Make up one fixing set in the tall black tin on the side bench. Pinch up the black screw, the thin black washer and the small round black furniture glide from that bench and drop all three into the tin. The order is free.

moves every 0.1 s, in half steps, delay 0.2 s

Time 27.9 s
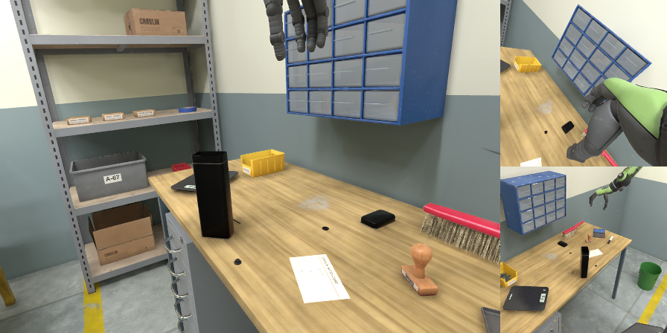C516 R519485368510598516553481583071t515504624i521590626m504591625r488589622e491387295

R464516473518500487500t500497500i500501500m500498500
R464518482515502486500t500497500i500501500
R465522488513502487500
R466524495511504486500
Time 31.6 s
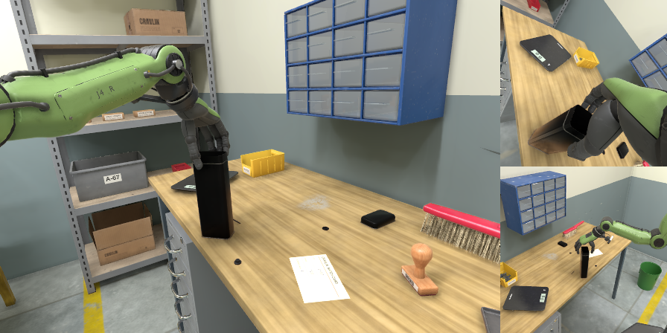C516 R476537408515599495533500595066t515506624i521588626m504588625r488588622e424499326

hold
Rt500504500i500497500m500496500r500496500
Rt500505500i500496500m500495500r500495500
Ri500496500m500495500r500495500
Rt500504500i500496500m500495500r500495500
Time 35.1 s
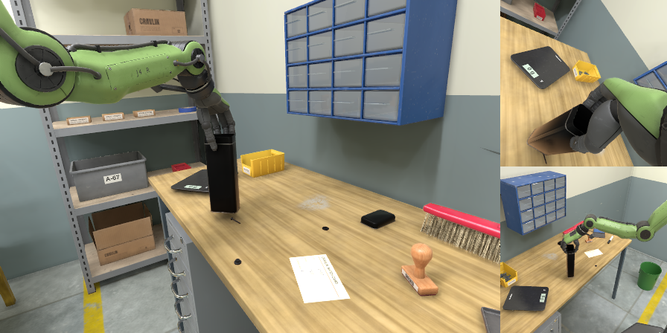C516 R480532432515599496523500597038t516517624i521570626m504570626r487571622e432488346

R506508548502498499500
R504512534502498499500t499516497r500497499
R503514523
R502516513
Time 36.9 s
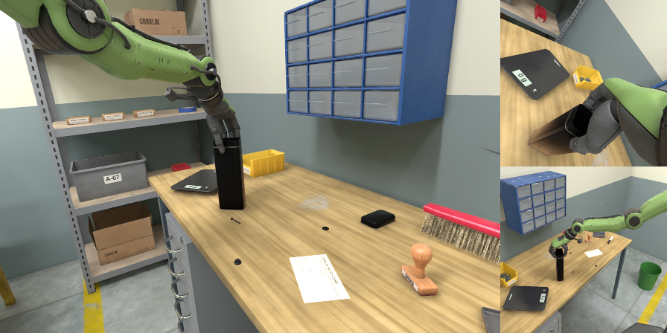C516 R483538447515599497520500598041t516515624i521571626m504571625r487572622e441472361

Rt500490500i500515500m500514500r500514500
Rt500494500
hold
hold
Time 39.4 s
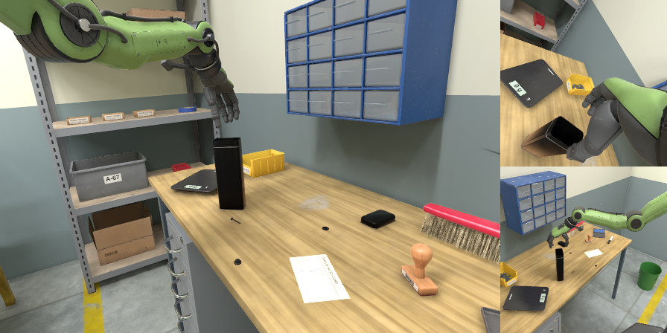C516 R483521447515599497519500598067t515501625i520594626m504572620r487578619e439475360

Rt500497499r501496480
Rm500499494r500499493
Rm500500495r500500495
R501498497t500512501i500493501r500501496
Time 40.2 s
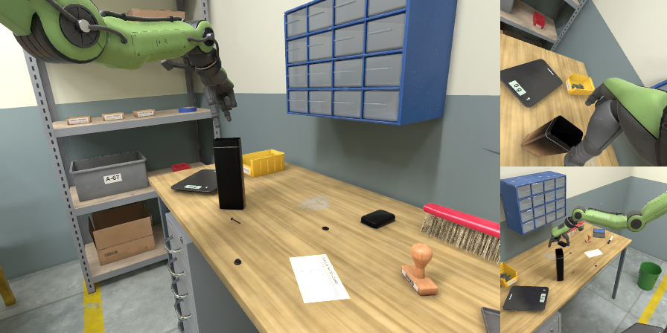C516 R483520446515599497520500598058t515498624i515598625m506544574r490540567e439475359

R520476445503526510500t501510486i501488483
R520474438504530512500t501511491i501490490
R521472436505530511500t501510497i502490496
R519474439504528509500t501512499i501490499
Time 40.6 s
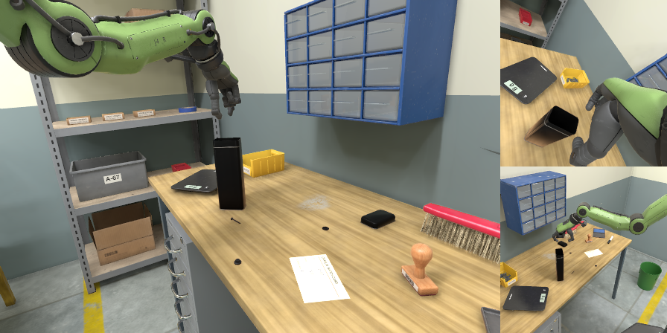C516 R486516436508600498536499593030t516516608i516578610m506544574r490540566e439482351

R517478449502524508500t500501500i500499499
R512484462501518506500t500500499i500498499m500500498r500500498
R508490476500512504500t500499500i501496500m501500500r500501500
R504494487501506502500t500502500i500496501m500500501r500500501
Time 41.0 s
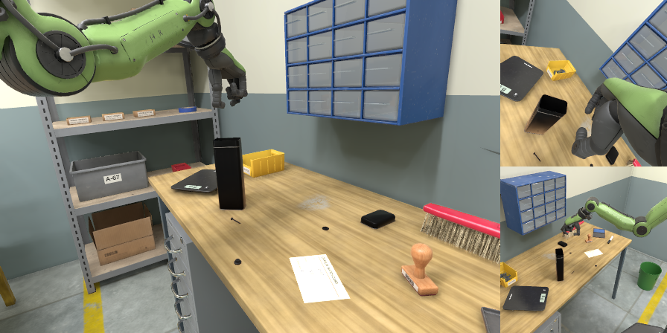C516 R489511425502600500552499585015t517526607i517569608m506544574r490540566e440486345

Rt500504500i500496500m500500501r500500501
Rt500501500i500499500
Rt501504499i501496498m500500498r500500498
Rt500499500i500499500m500500501r500500499
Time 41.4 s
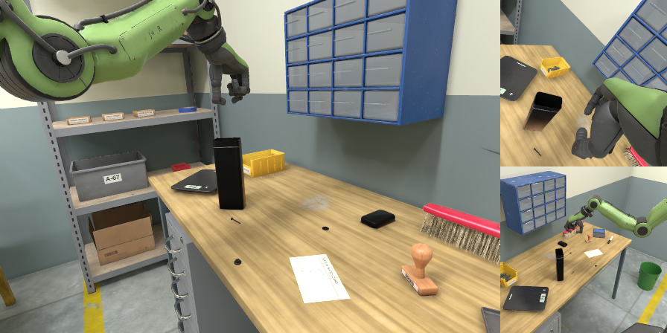C516 R490510422500600500557500582011t517528606i518564607m506544573r490540565e441487343

R500502500t500502499i500496499m500500499r500500499
R500510500t500499500i500500501m500500501r500500501e500508500
R500520500t500503499i500497499m500500499r500500499e500520500
R500530500t500500501i500502501m500500501r500500501e501532502
R500538500e500540500
R500548500e499544498
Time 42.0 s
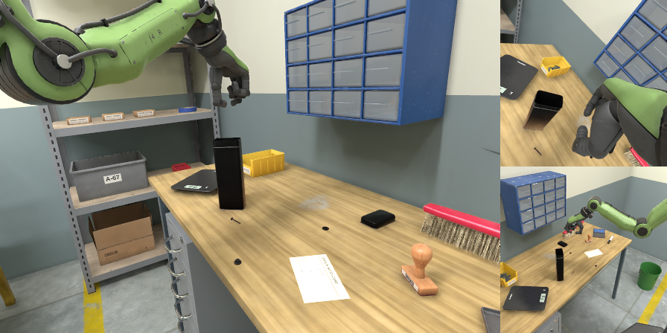C516 R490512422500600500557500582010t517528606i518563607m506543573r490540565e441489343

R500552500e499544498
R500548500e500542500
R500542500e500542500
R500540500e500542500
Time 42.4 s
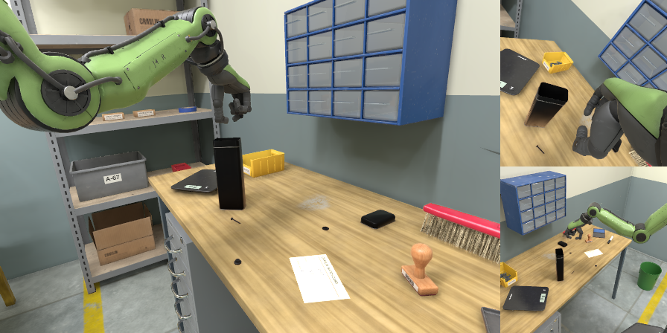C516 R490522422500600500557500582010t517529607i518565608m506543574r490540566e441498343

R500542500e500542500
R500544500e500542500
R497542499e500542500
R497538499e501540502
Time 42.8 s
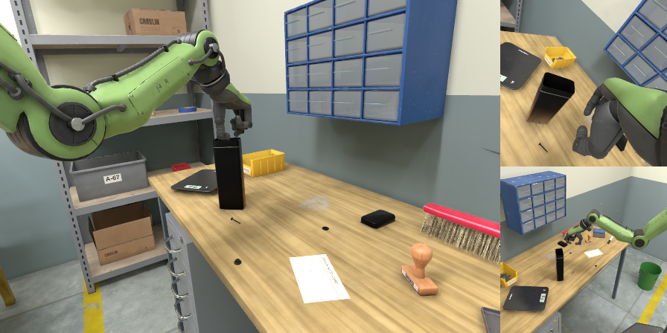C516 R490531422500600500557500582010t517529607i518565608m506543574r490540566e440507343

R500540500e501540502
R500540500e501540502
R500540500e501540502
R500538500e501540502
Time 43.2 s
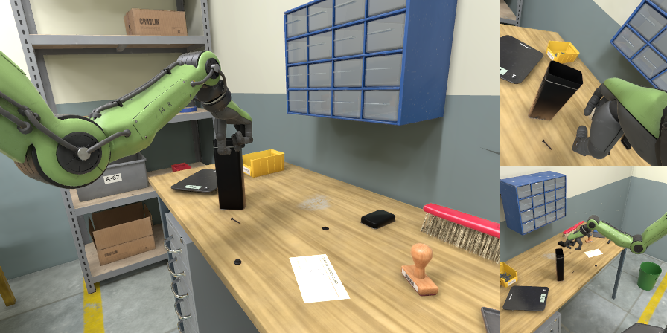C516 R490541422500600500557500582010t517529607i518565608m506543574r490540566e440518342

R500540500e501540502
R500540500e501540502
R500540500e501540502
R500540500e501540502
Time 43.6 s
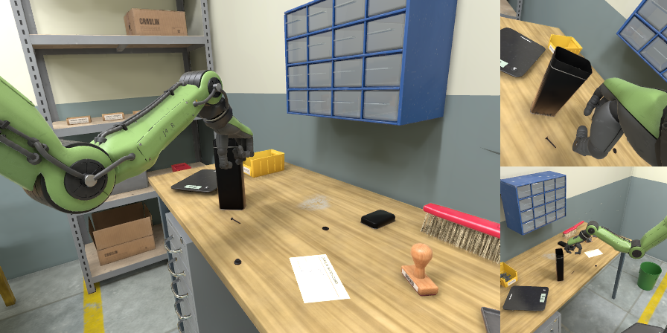C516 R490549422500600500557500582010t517529607i518565608m506543574r490540566e440527343

R500542500e500542500
R500542500e500542500
R500542500e500542500
R500536500e501540502
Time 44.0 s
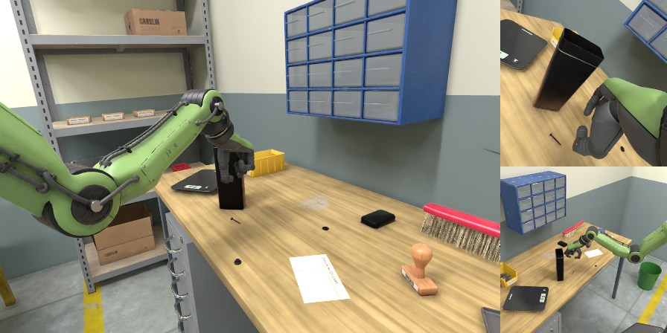C516 R490557422500600500557500582010t517529607i518565608m506543574r490540566e440533343

R500526500e502536504
R500512500e502522504
hold
hold
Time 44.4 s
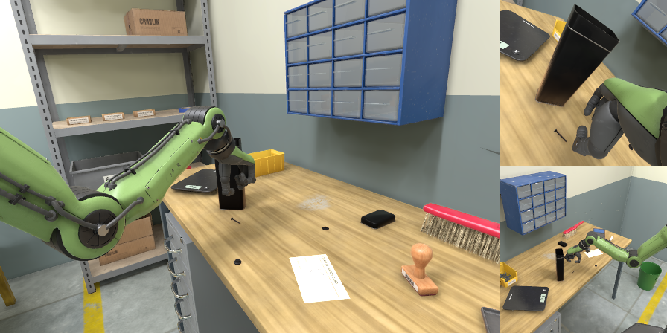C516 R490565422500600500557500582010t517529607i518565608m506543574r490540566e441542343

hold
hold
R500514500
R498526501
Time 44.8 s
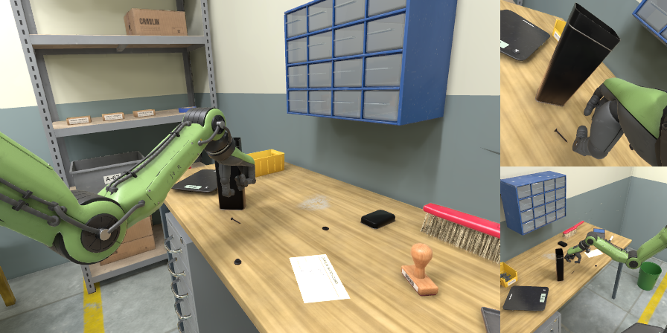C516 R490565422500600500557500582010t517529607i518565608m506543574r490540566e441542343

R496546500
R494560501500498500500
R494564501
R495558503500498500500
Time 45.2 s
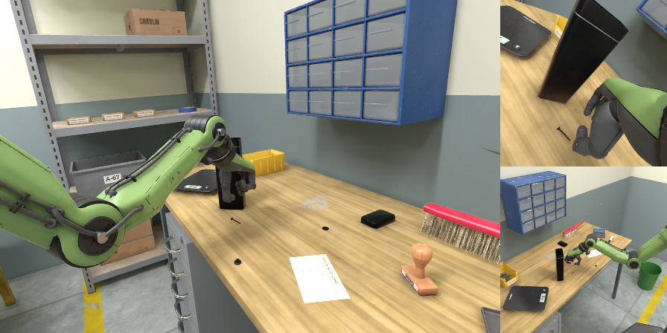C516 R490570422500600500557500582010t517529607i518565608m506543574r490540566e440544342

R495548503
R496536502
R498524501
R498516501
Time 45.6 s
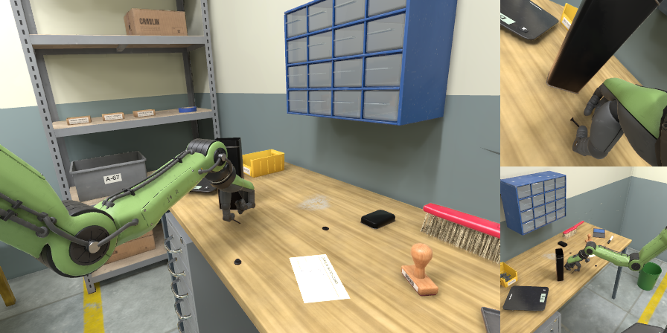C516 R489582422500600500556500583010t517529607i518565608m506543574r490540566e438545340

hold
hold
R500506500t500504500i500496501
Rt500505500
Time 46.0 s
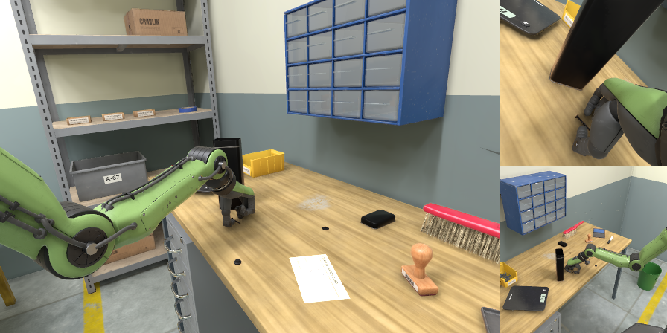C516 R488585422500600501556500583010t517528606i518565607m506543574r490540566e437546340

Ri500495500
Rt500503500i500495500
hold
Rt500502500i500496501
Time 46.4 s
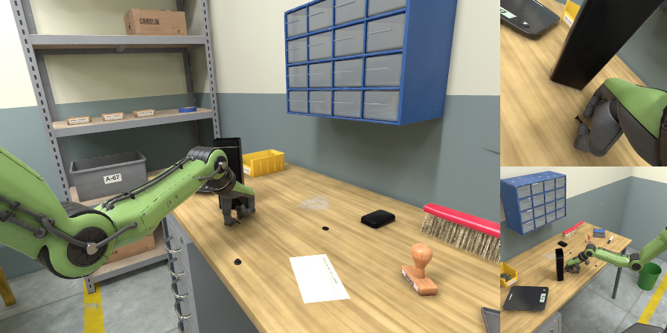C516 R489585423500600501556499583004t517533606i518561607m506543574r490540566e437546340

Rt500502500i500496501
Rt500502500i500496500
Rt500503500i500495500
Rt500503500i500495500
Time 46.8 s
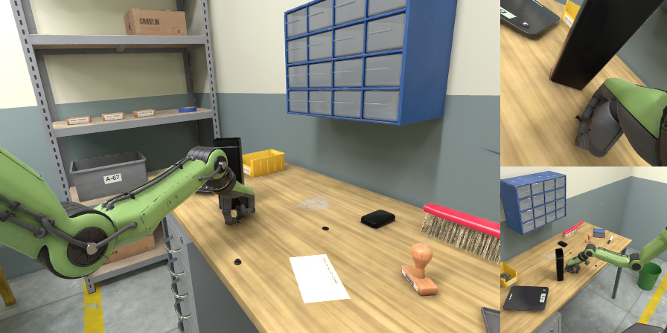C516 R489585423500600501556499583000t517536606i519556608m506543574r490540566e437546340

Rt500503500
Rt500501500i500500501
Rt500501498i500499499
Rt501503498i501497498m500500497r500500498
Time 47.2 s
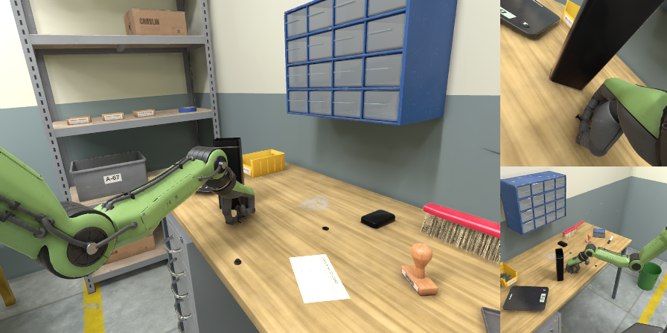C516 R489585423500600501556499583000t517538607i519553608m506543574r490540566e437546340

Rr500500497
Rm500500497
Ri500497499m500500497r500500497
Rm500500497r500500497
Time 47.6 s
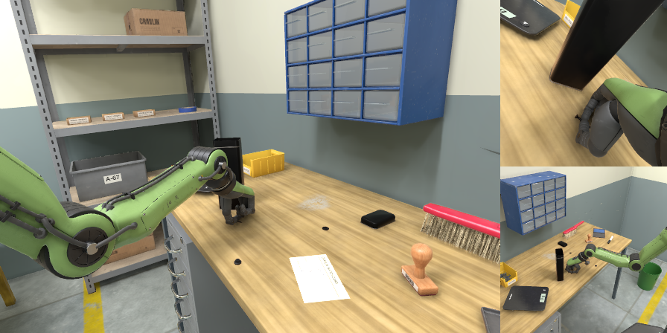C516 R489585423500600501556499583000t518538606i520552607m506543572r490540564e437546340

Rm500500497
R499504498
R499498498r500501499
R499490498
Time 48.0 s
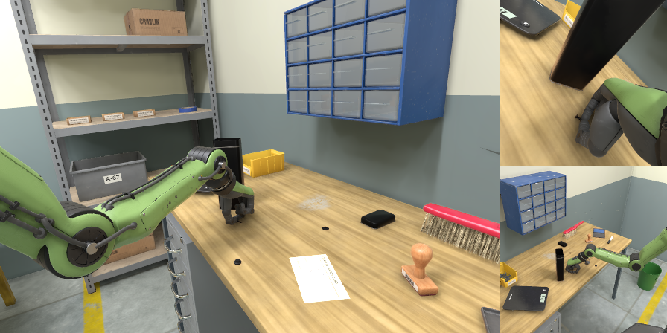C516 R488585423500600501556499583000t518538606i519552607m506544568r490540561e437546340

R501472497
R505454497
R513438498499502498500t500504498i501496498m500501499r500501499
R520426499501504497500t500505498i501495497m500501498r500501498
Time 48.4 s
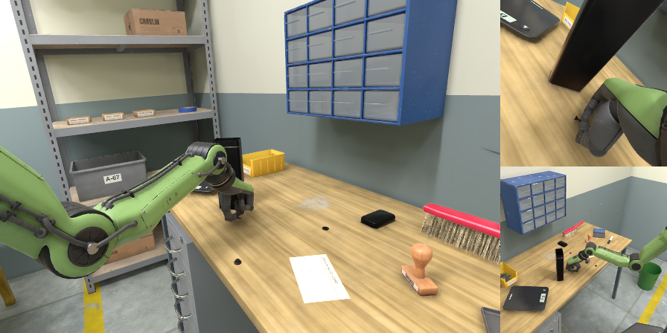C516 R488582422500600500556500583000t518538606i519552607m506543568r490541560e437546340

R525412505i501494497m500500497r500501498
R526400512501502497500t500506497m500500497r500501498
R524394517501500497500r500501498
R522394521501498497500i501494496m500501498
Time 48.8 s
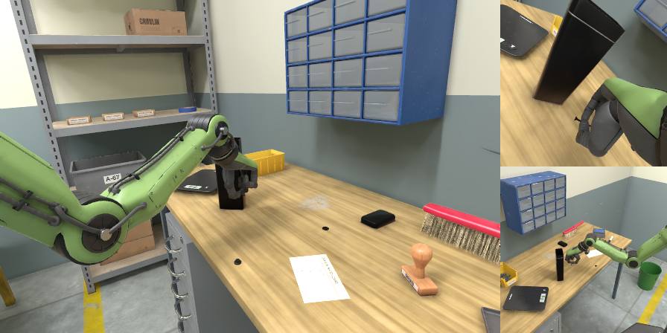C516 R493565423502600501557499582000t518539606i519552608m506544565r490542558e441542343

R517392529499496498500
R507396537499494498500
R491404549500490500500
R473418558501486502500
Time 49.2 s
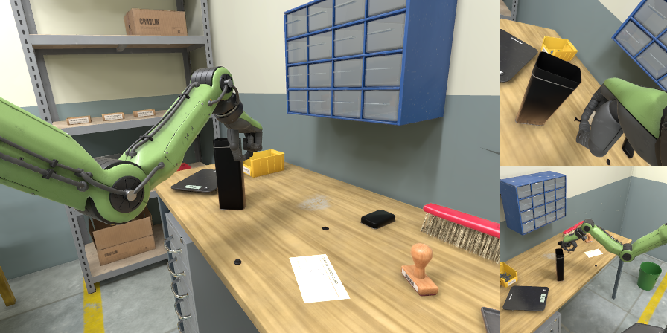C516 R497542428503600501556497583000t517539606i519552608m507545563r490543556e448532352

R456450564499482503500
R447482565499480503500
R451510554497484504500
R463520537499490503500
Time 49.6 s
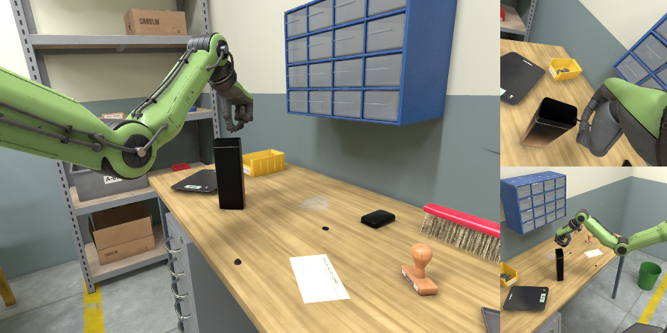C516 R491528440502600501546498589000t517539606i519552608m507545563r490543556e449519363

R478524518499494503500
R492520506
R500512500
hold
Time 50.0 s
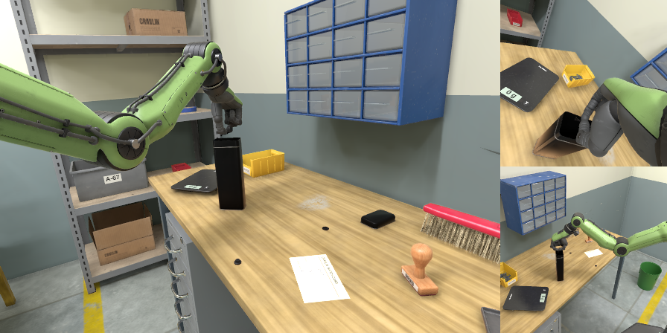C516 R484532447500600499540501592000t517539606i519552608m507545563r490543556e445517367

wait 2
Rt501503499i501497498
Rt499500500i500499500
Rt500498500i500502500
Rt500497500i499503500
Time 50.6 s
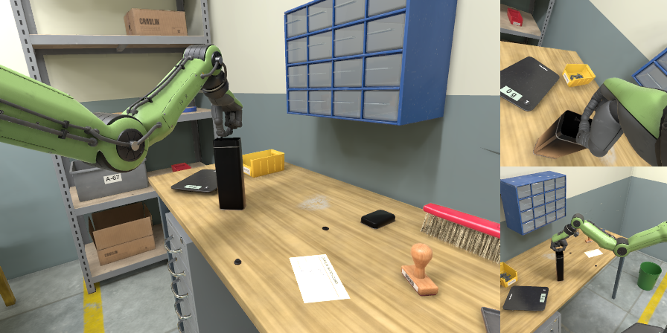C516 R484533447500600500540500592000t517539606i519552608m507545563r490543556e445517367

Rt500496500i499505500
Rt500489500i498513500m500499505r500498504
Rt500490501i498513499m500499506r500499505
Rm500500506r500499505
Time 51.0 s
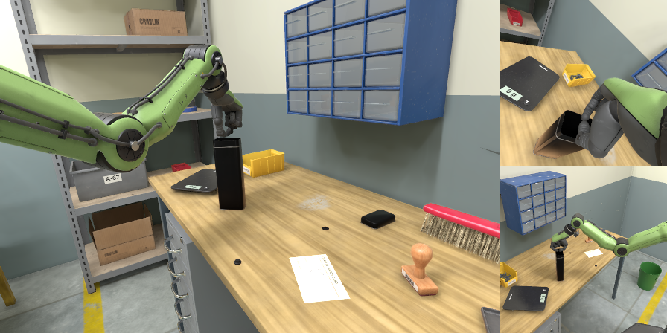C516 R484533447500600500540500592000t517536606i519555608m507545563r490543556e445517367

Rt500498500m500500506r500499505
Ri500501500m500500505r500499504
Rm500499504r500499504
hold
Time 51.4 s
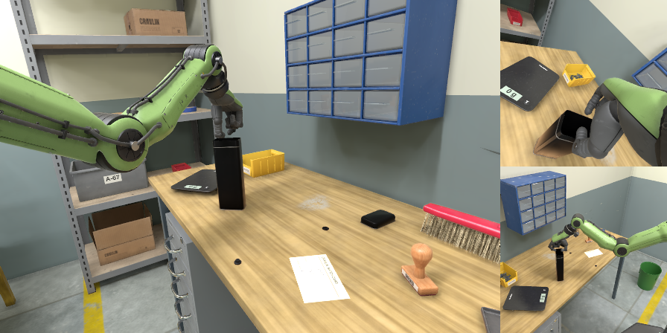C516 R484533447500600500540500592014t517526607i517568607m507544570r490541562e445517367

hold
R500492500
R501482497
R503472479503506501500
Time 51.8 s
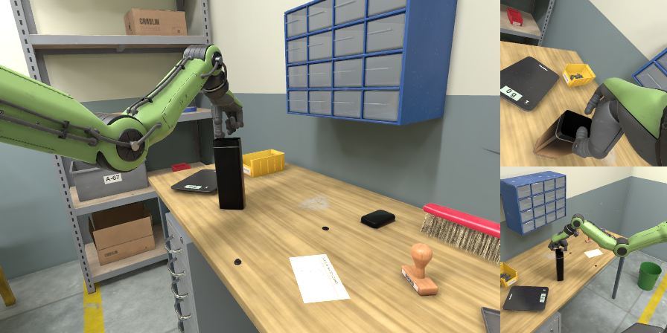C516 R484533447500600500540500592014t517527606i517568607m507543574r490540566e445517367

R508472453504512500500
R512486427504518500500
R517504409504522500500
R518530402503524501500
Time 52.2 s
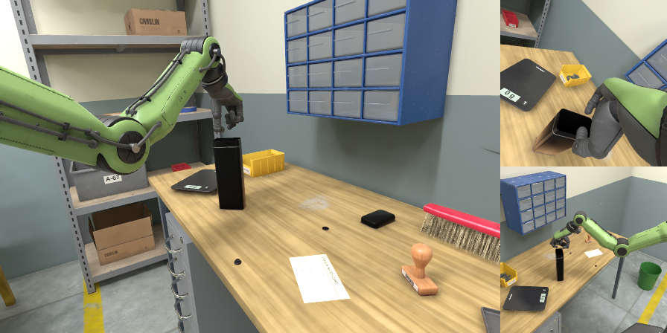C516 R485528442500600502544499590014t517527606i517568607m507543574r490540566e445519365

R516548402501524502500
R514562408498524501500
R513568411496522502500
R511570414496522502500
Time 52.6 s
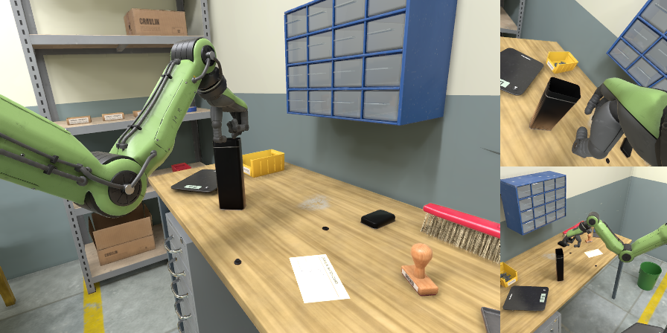C516 R488533423500600505558496581014t517527606i517568607m507543574r490540566e446533353

R510570417496522502500
R510572417496522502500
R509572415497522499500
R509572415497522499500
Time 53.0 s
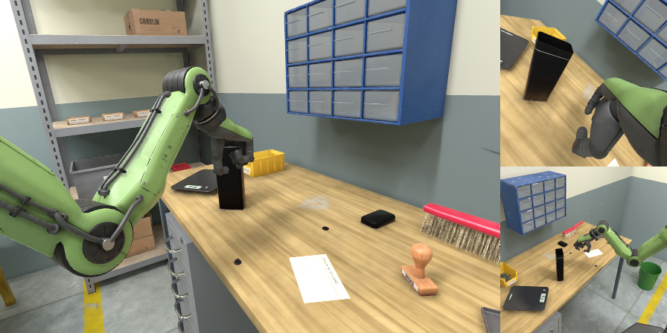C516 R490548404500600503571498571014t517527606i517568607m507543574r490540566e445545335

R507568416497520499500
R505560426497518499500
R505550439497516499500
R503534458498510501500
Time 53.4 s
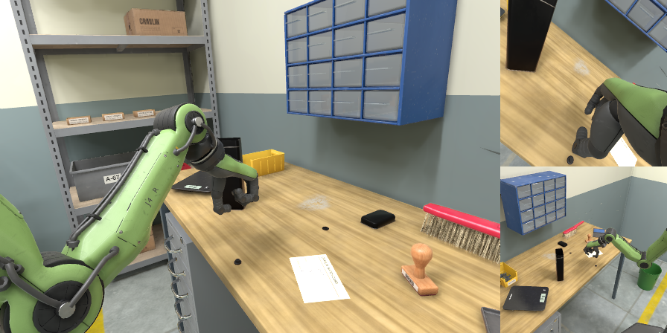C516 R492564384500600501582499557014t517527606i517568607m507543574r490540566e442553310

R503520474498506501500
R501510488
hold
R500500500
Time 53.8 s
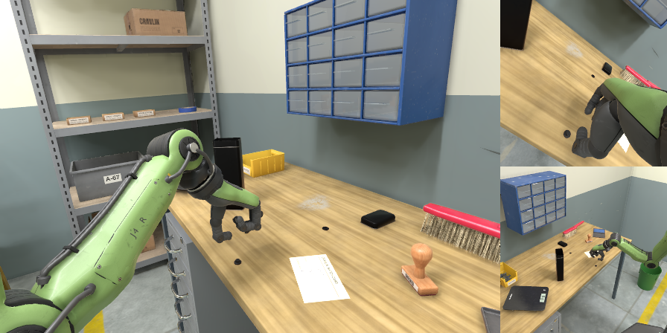C516 R492571377500600500586500552014t517527606i517568607m507543574r490540566e442554303

hold
R500502500
R500512500
R498524501500498500500
R496542502500494500500
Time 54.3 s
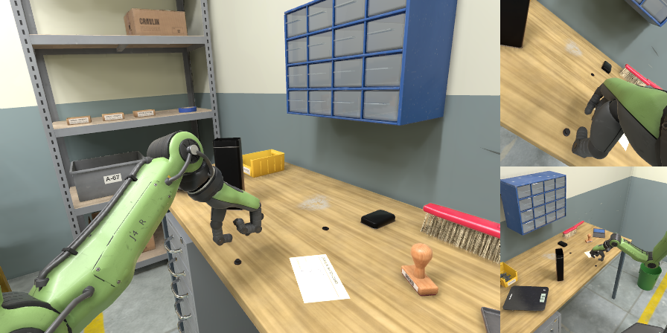C516 R493571376500600500586500552014t517527606i517568607m507543574r490540566e442554303

R496554504500492500500
R496550504500492500500
R497540504500494500500
R499528503
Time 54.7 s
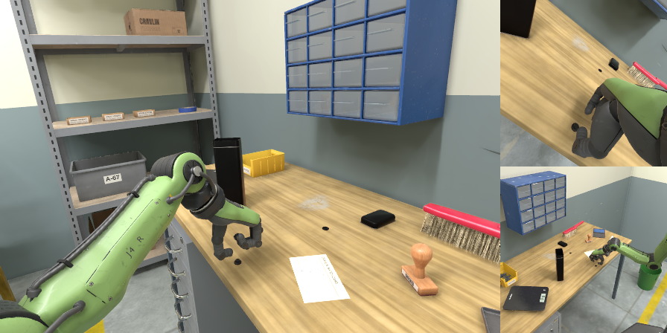C516 R492581377500600500583500555014t517527606i517568607m507543574r490540566e439555301

R498516501
R498506501
hold
R500504500i500500501
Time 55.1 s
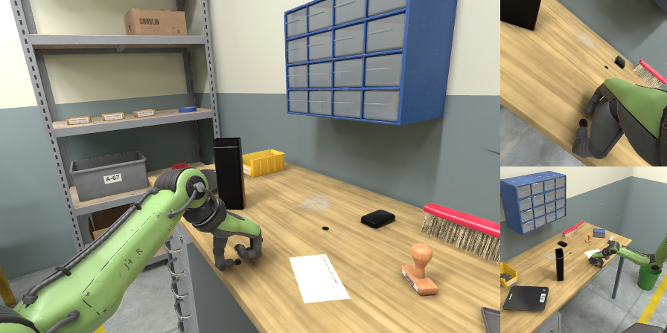C516 R492585377500600500582500557014t517527606i517568607m507543574r490540566e437555300

hold
Rt501504500i500497501
Ri500496501
Rt500504500i500496501
Ri500496501
Rt500502500i501496500
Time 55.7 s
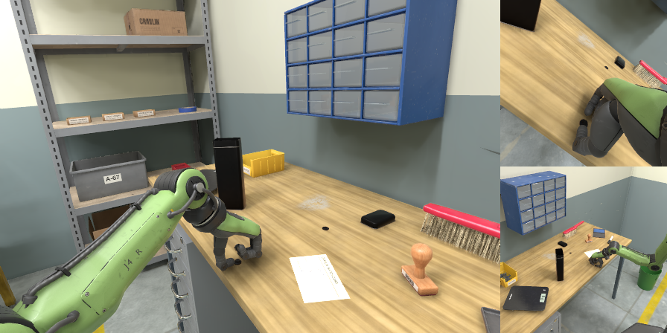C516 R492585377500600501582500557009t518530606i518565607m507543574r490540566e437555300

Rt500502500i500495500
Rt500502500i500496500
Rt500503500i500496501
Rt500503500i500496501
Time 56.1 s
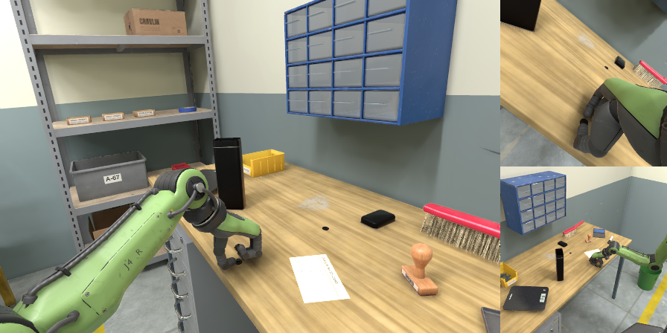C516 R492585377500600501582500557004t517532606i518560607m507543574r490540566e437555300

Rt500499500i500499500
Rt501501498i501498498m500500499r500500498
Rt501503498i501497498m500500497r500500497
hold
Rm500500497r500500497
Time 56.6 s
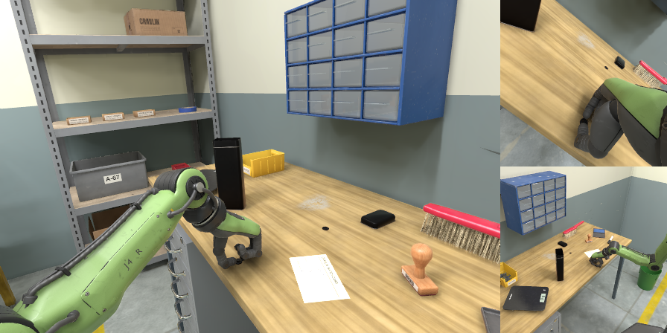C516 R492585377500600501582500557003t517533606i518559607m507543574r490540566e437555300

Ri500496499m500500497r500500497
Rm500500497
Rm500500497r500500497
R499502498
